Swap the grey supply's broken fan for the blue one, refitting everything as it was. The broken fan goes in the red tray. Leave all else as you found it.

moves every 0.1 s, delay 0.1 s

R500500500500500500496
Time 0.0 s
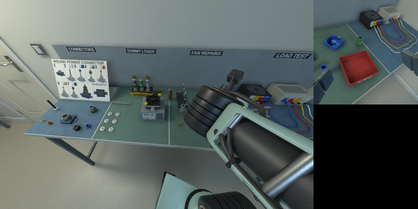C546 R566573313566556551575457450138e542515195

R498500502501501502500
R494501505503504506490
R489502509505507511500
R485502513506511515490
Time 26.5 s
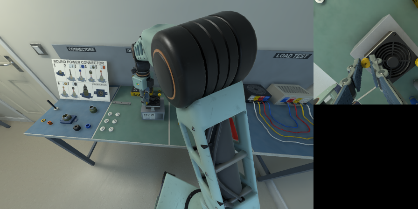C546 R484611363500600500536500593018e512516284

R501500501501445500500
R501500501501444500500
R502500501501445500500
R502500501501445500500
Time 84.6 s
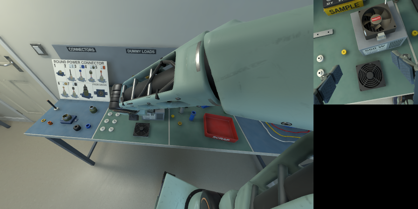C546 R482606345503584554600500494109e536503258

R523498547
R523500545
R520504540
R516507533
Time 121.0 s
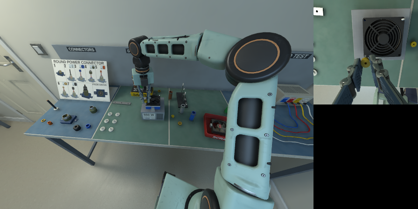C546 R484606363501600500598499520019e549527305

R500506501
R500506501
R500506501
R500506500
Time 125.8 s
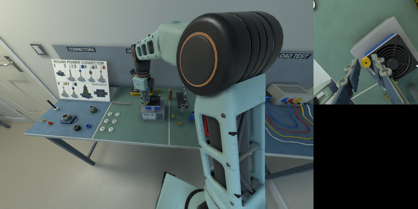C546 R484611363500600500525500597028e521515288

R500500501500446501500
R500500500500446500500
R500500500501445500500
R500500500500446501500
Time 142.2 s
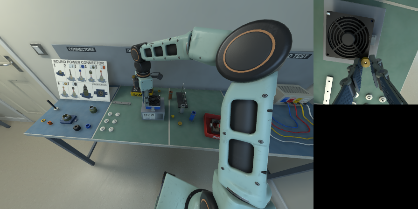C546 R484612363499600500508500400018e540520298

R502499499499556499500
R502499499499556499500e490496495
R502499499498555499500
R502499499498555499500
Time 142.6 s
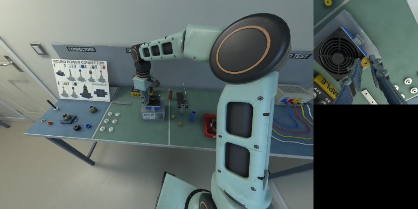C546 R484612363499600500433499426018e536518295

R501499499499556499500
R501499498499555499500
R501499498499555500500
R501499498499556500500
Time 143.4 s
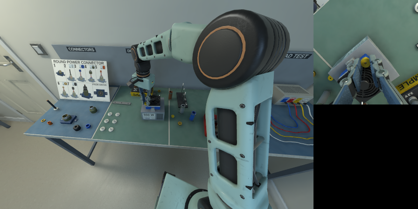C546 R485612363500600500423500564018e526516290

R500499498499555500500
R499499499499556500500
R499499499499555500500
R499499499499555499500
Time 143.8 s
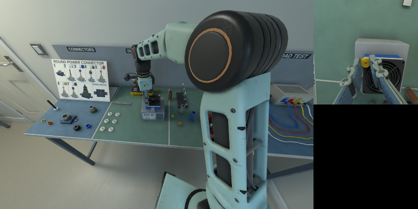C546 R485612363499600500494500600018e522516288

R499499499499555499500
R499499499499554500500
R499499499500550500500
R499499500500532500500
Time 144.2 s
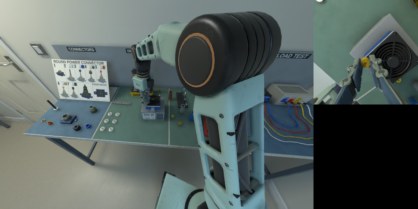C546 R485612363500600500567500574018e518516286

hold
hold
hold
R499499500500497500510
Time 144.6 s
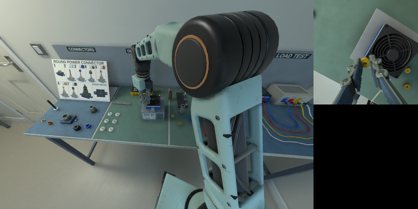C546 R485612363500600500574500567018e518516286

R499500500500490500500
R500500500500474500500
R501500500500458500500
R501500500500451501500
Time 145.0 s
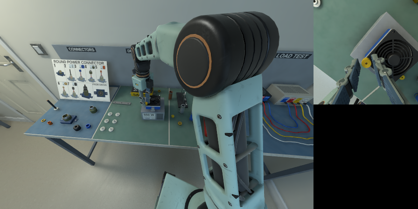C546 R484612363500600500545500589028e519516287

R500500500500450501500e512500505
R501500500501450500500
R501500500501451500500
R500500500500449500500
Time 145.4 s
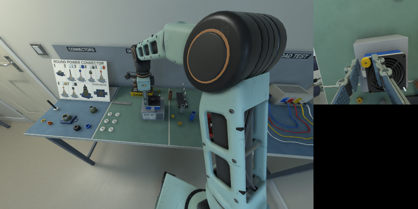C546 R485612363500600500472500596028e524516289

R500500500500450500500
R500500500500449500500
R500500500500449500500
R500501500500450500500
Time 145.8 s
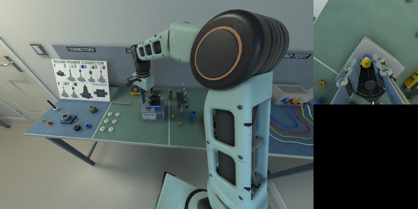C546 R484612363500600500414500551028e527516291

R500501500500450501500
R500500500500450501500
R500499500500450500500
R500500500501449500500
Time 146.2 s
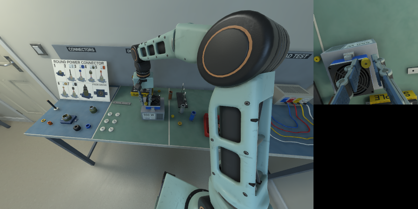C546 R484612363500600500402500479028e531517293

R501500500501449500500e512503507
R501500500500450500500
R500500500500449500500
R499500500500450501500
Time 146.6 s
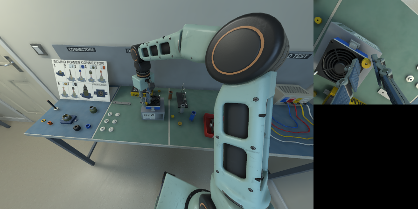C546 R484612363500600500444500417028e535519296

R500500500500450501500
R501500500500449500500
R500500500500454500479
R500500500500474500500
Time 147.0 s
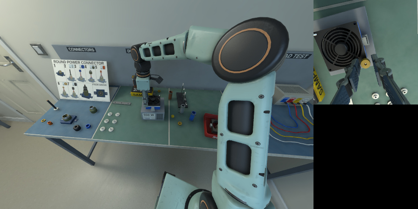C546 R484612363500600499513499401027e540521299

R500500500500498500500
R500500499500524500500
R500500499500543500500
R500500499500550499500
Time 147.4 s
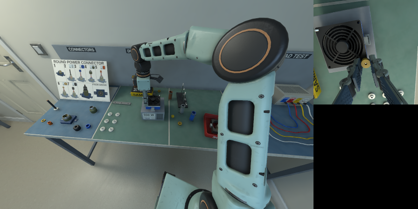C546 R484612363499600500486500401019e538520297

R500500499499551499500
R500500499499552500500
R500500500499552500500
R500500500499552500500
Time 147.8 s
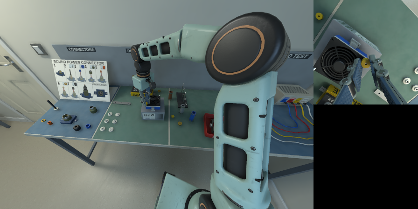C546 R484612363500600500421500439019e533518294

R500500500499551500500
R500500500499552500500
R500500500499551500500e494499497
R500500500499552500500
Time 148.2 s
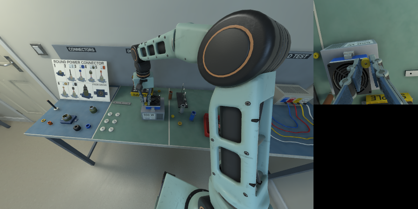C546 R484612363500600500401500510019e529517292

R500500500499550500500
R500500500500543499500
R501500500500535499500
R501500500499532500500
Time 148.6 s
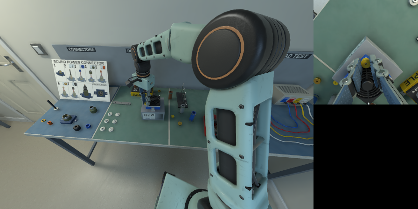C546 R484612363499600500427500568019e526516290

R501500500499531500500
R501500500499531499500
R501500500500531499500
R501500500499531499500
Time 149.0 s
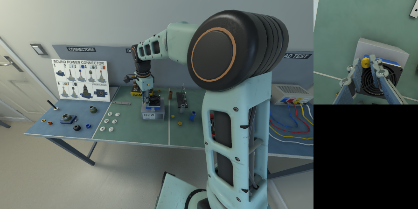C546 R484612363499600500465500594019e524516289

R501500499499530499500
R501500499500523499500
R501500499500515500500
R500500499500511500500
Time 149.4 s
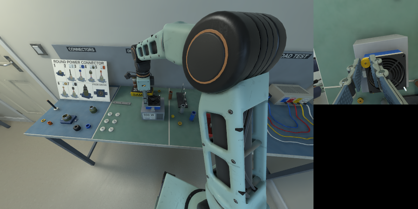C546 R485612363499600500498500600019e522516288

R500500499499510500500
R500500499499510500500
R500500499500512500500
R500500499500519499500
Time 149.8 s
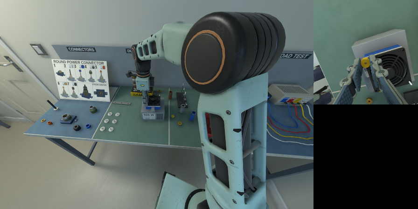C546 R485612363499600500514500599018e522515288

R500500499499526499500
R500500499499530500500
R500500499500530500500
R500500500500490500500
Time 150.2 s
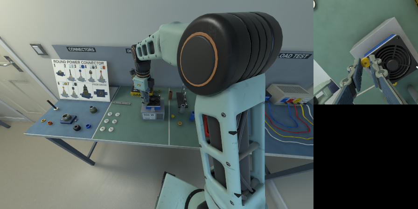C546 R485612363500600500552500585018e520515287

hold
hold
hold
hold
R500500500500499500514
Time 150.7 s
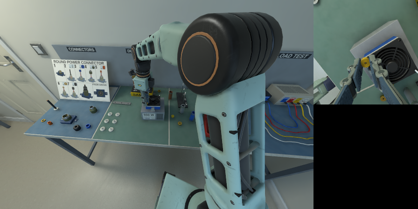C546 R485612363500600500535500594017e520516288

R500499500
hold
hold
hold
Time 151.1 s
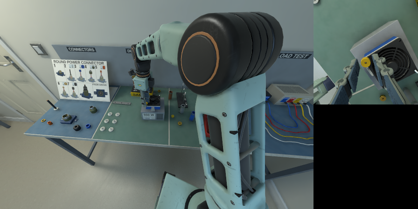C546 R485612363500600500535500594032e520516287

hold
R500494500
R501488500500498500500
R507484500500490500500
R516485500500480500500
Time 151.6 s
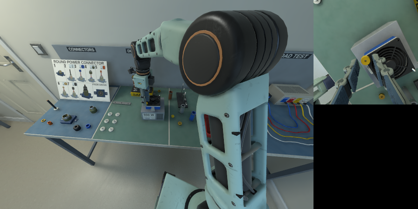C546 R486607363500600500529500596032e522515286

R530490500500468500500
R540497499500459500500
R546500499500455500500
R547500500500454500500
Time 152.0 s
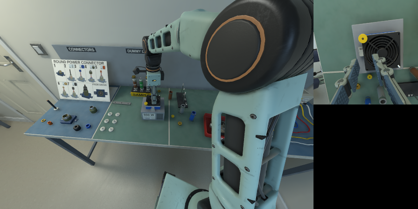C546 R504605362500600500466500594032e530511283

R547500500500454500500
R546501500500454500503
R541505499500453500500
R534512500500454499500
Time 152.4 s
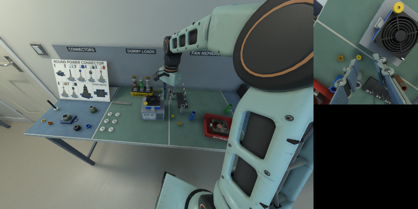C546 R520606362499600500419500558035e538509280

R525522500500454499500
R516531500500454500500
R508539500500454500500
R502543500501456500500
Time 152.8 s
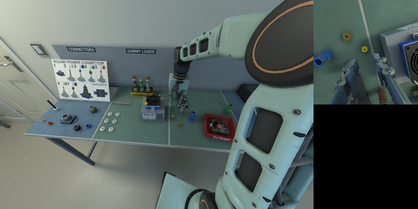C546 R528618362500600499400500493035e543511284

R500542500501459500500
R500537500500464500500
R500527500500476500500
R500518500501488500500
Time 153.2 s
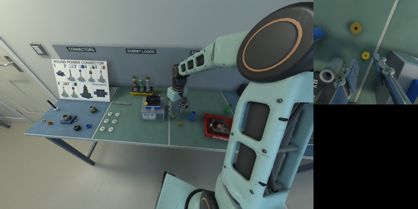C546 R528634362500600499417499445035e546516291

R500508500
hold
hold
hold
R500503499500500500497
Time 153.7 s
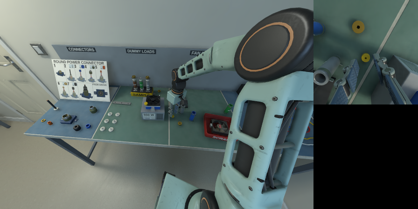C546 R528636362500600500418500442035e546516292

R501507499500500499496
R501511499
R500512500
R500511500
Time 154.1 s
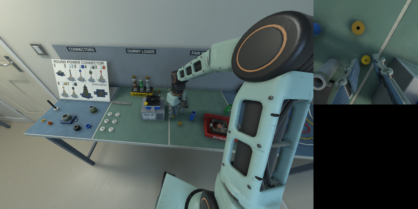C546 R529641361501600500418501442031e546517294

R500508500
R500504500
hold
hold
